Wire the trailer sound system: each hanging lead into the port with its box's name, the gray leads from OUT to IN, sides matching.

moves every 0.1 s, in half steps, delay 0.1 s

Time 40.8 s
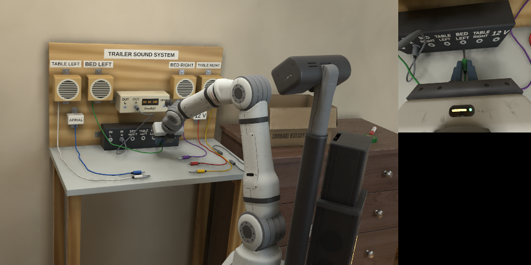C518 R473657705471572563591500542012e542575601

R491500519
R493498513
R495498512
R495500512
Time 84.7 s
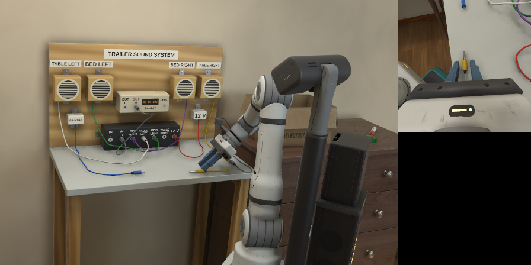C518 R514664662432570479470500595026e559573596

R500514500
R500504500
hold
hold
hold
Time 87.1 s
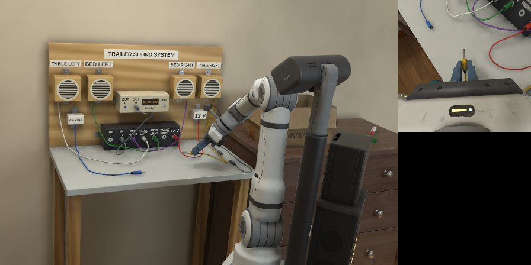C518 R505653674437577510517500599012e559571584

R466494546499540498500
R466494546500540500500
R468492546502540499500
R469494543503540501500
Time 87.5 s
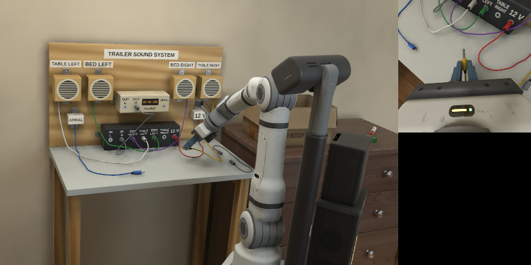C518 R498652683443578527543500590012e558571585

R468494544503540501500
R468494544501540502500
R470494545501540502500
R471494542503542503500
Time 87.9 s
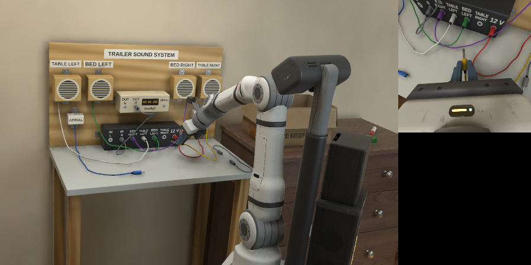C518 R492651692453577542566500575012e556572588

R472500544503540503500
R472506544504538505500
R476520545506534505500
R482528541508530506500
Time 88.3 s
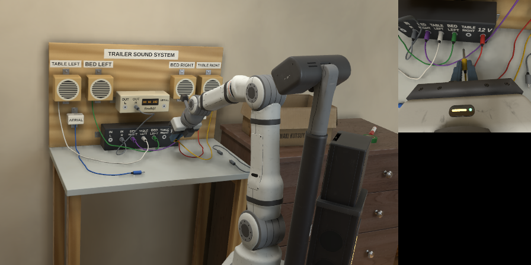C518 R486652701464575556584500554012e552573593

R487530533508522506500
R491524524506516505500
R495514512
hold
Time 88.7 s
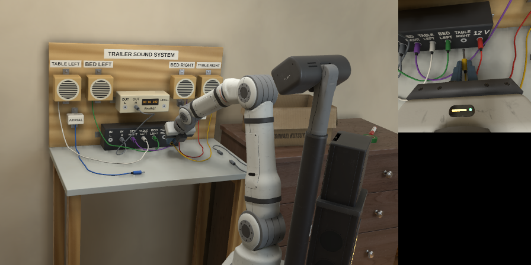C518 R483657707471571564591500542012e547574599

hold
hold
hold
R496498514500502500500
R491498526
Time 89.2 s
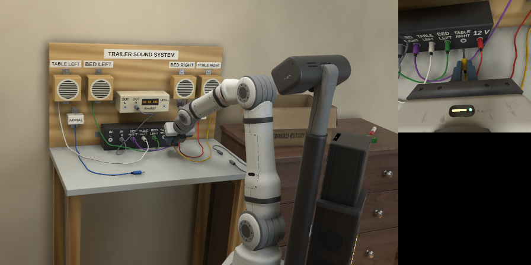C518 R483657707471571564591500542012e546575600

R490500528
R494498521
R496498514
R495500512
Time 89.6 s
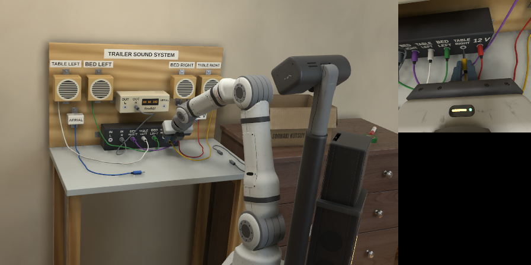C518 R482657712471571564591500541012e544576603

R495500510
R497498509
hold
hold
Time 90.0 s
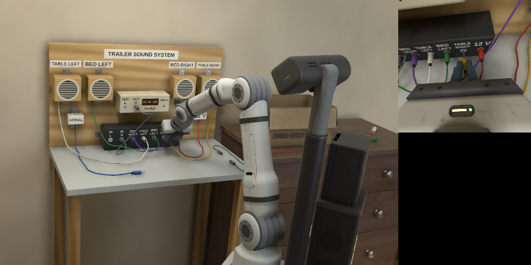C518 R481657714471571564591500541012e543576605

R500500500
hold
hold
R497500509
R493500517
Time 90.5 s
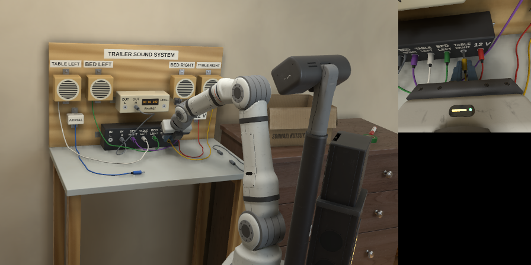C518 R481657714471571564591500541012e543576605

R490500522
R491500524
R491500524500500500500
R489500526
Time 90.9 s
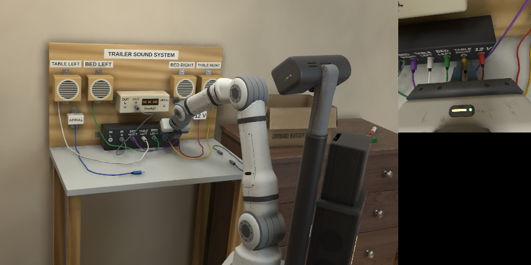C518 R479657717472572564591500541012e541578608

R487500531
R488500529
R491500524
hold
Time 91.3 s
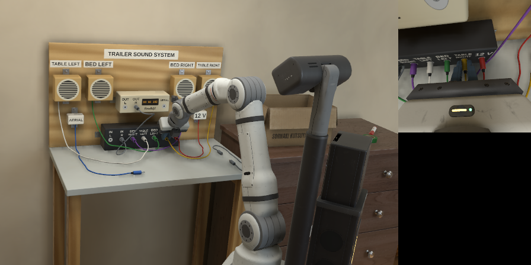C518 R478657720472573563592500540012e540579611

hold
R495500516
R499500509
R501500502
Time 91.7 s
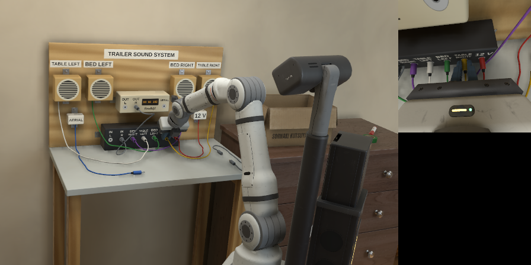C518 R478657720472573562591500540012e540579611

R501500497
R503500497
hold
hold
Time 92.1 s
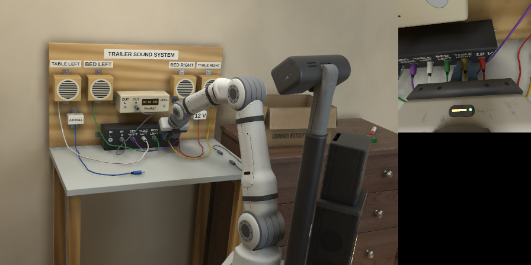C518 R478657720472572564591500540012e540578610

R503500497500500500514
hold
hold
R501498497
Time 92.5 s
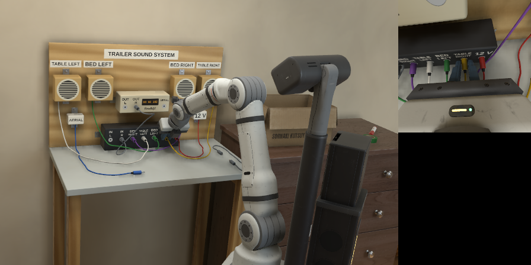C518 R478657719472572564591500540021e540578610

hold
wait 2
R501498502
R503488495
R509474481
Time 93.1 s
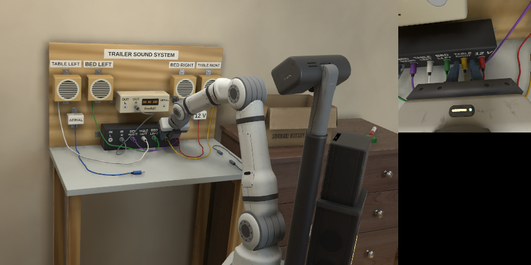C518 R478657719472572564591500540026e540578610

R523458461
R542448447
R564452444
R584472448
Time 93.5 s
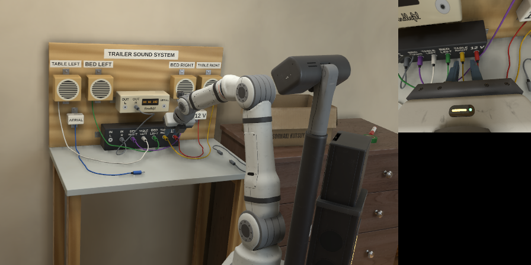C518 R484649711471571564591500541026e546575602

R598492459500500500500
R604504463
R607508467
R607510467
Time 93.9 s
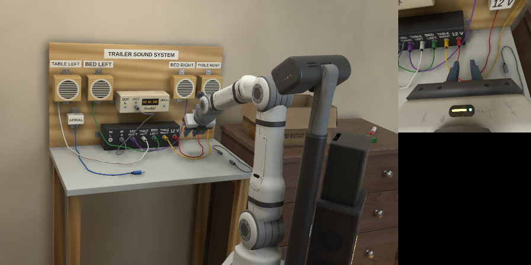C518 R504647703471571564591501541026e555572588

R607510467
R607510467501498497500
R607510468
R606510469
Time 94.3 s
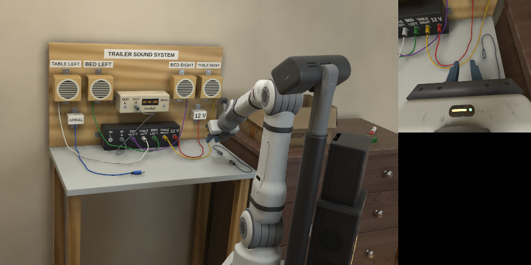C518 R526649697471571564591500541026e560571576

R594512471500500500500
R578516476
R553526483
R529534491
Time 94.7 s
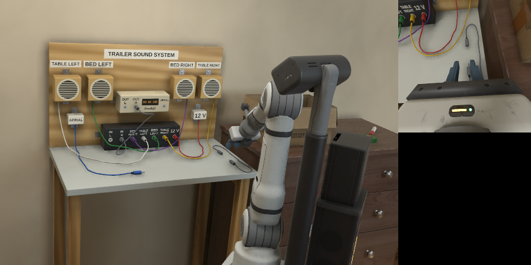C518 R543652691470571564591501542026e560572569

R510530497
hold
R501504502
hold
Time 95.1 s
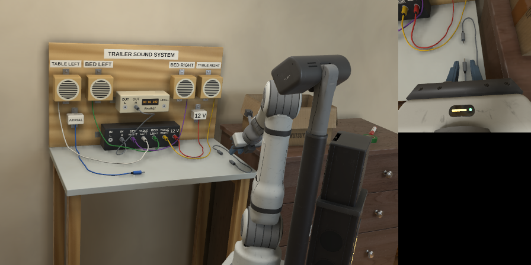C518 R546656691470571564591500541026e560572571

hold
R496514501
R495530504
R495542506500502500500
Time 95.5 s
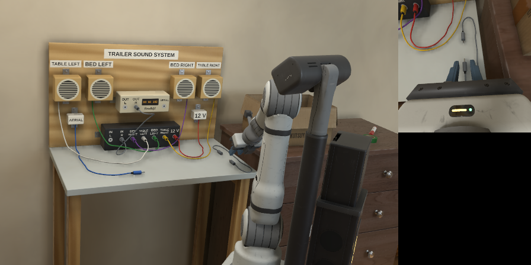C518 R545658691471571564591500541026e560571571

R497542505
R497536503
R497526503
R499514503
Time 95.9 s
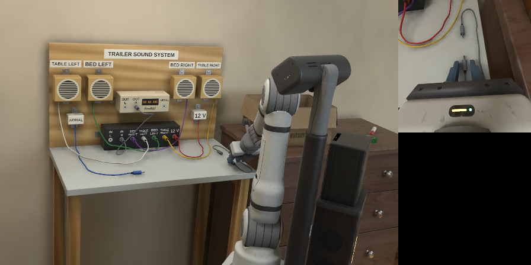C518 R544666692471571565591500541026e560571577

hold
hold
hold
R500500500500500500474
hold
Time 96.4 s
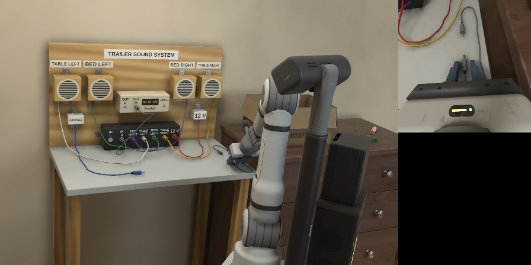C518 R544667692471571565591500541026e560571579

hold
hold
hold
hold
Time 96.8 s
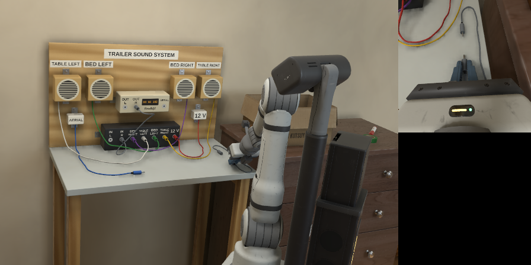C518 R544667692471571565591500541012e560571579

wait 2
R498486501
R497462503
R494432506
R490408507
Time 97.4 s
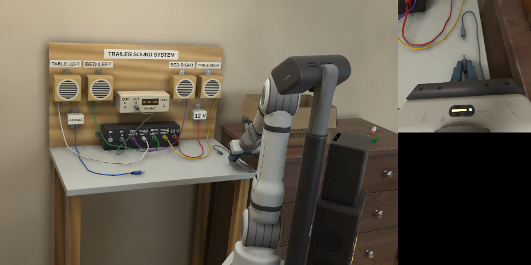C518 R544662692471571565591500541012e560571577

R488390510
R486384509
R486382509
R483382507
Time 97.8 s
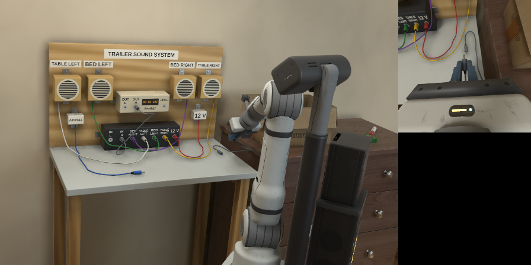C518 R541641694471571564591500541012e560572568

R483382507
R481384506
R478384505
R478384505
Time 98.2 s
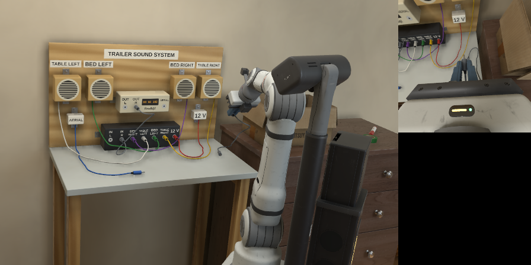C518 R538617695472571564591500540012e561572565

R476384505
R476384505
R476384505
R476384505
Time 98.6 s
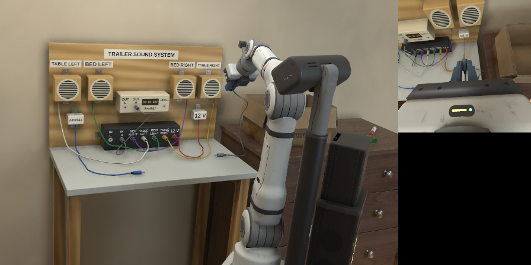C518 R533593696472571564591500540012e561572568

R469388501
R456392495500498500500
R440404487
R424416480
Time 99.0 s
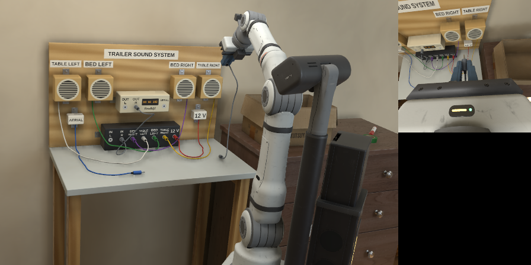C518 R526571696471571564591500541012e560571576

R408436474
R398458469
R393488466
R396518463
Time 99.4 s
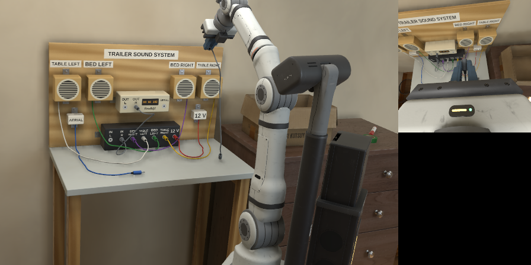C518 R508560690472571564591499541012e558571584

R402546461
R409564464
R414574466
R417578469498500501500
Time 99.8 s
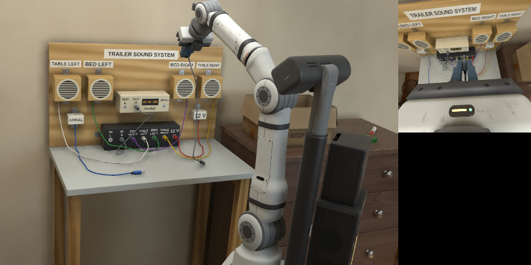C518 R489569683472571565591499541012e557571582

R418582471
R421584474
R424586478
R427590481
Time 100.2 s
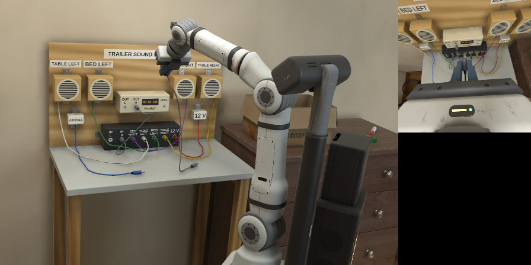C518 R472586677472571564591499540012e557571581

R428592485
R429594487
R432596490
R433598494
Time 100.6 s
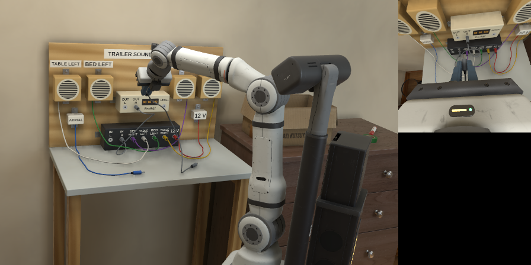C518 R458604673472571564591499541012e552572584

R437600501
R440600510
R445602519
R452604528
